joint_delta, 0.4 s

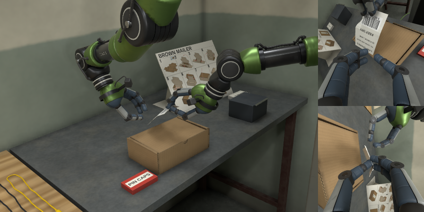R joints -44 -15 95 -6 -53 27, 438 51 173, 84 37 -39, 41 3 91, 0, tips 0 -5 144, 12 6 146, -12 10 145. L joints 1 28 46 6 -106 -71, 519 123 151, -20 -69 -70, -59 66 -47, 12, tips 0 15 145, 12 -15 147, -12 -14 146. Torso joints 827. Base. Camera -328 653 575, 75 -54 -38, -60 -80 -5

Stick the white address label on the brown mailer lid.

R497495487507532525501t500503499i500494497m500495498 L500500501499500500501t500501500i500500500m500500500
